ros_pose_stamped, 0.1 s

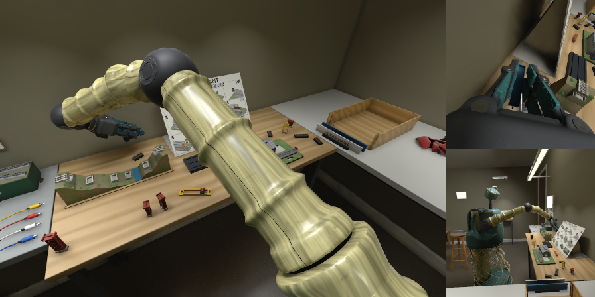R 936 51 116, 31 -74 -60, -92 -38 -1, 18. Base. Head -22 38. Camera 131 -32 573, 73 -30 -61, -38 -93 0
pose: {position: {x: 0.9361, y: 0.0506, z: 0.1157}, orientation: {x: 0.742, y: -0.500, z: 0.374, w: 0.245}}
gripper: {position: 0.0179}
base: {forward: 0.0000, left: 0.0000, turn_left: 0.000}
head: {pan: -0.385, tilt: 0.657}

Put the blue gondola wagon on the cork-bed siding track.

pose: {position: {x: 0.9215, y: 0.0363, z: 0.1308}, orientation: {x: 0.738, y: -0.505, z: 0.372, w: 0.248}}
gripper: {position: 0.0083}
